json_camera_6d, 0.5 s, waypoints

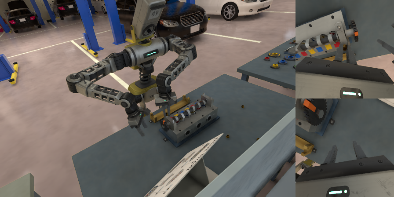R -21 172 871, 38 78 49, -21 59 -78, 50. L 105 81 892, 14 81 57, -99 14 3, 12. Base. Camera 758, -14 -81 -57
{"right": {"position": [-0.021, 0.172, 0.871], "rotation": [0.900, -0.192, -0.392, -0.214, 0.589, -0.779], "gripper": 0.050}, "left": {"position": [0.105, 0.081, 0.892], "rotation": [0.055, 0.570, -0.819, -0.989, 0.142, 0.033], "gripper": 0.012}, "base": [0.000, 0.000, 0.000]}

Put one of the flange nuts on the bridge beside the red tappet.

{"right": {"position": [-0.021, 0.172, 0.871], "rotation": [0.900, -0.191, -0.392, -0.214, 0.589, -0.779], "gripper": 0.050}, "left": {"position": [0.105, 0.086, 0.896], "rotation": [0.055, 0.569, -0.820, -0.989, 0.143, 0.033], "gripper": 0.000}, "base": [0.000, 0.000, 0.000]}
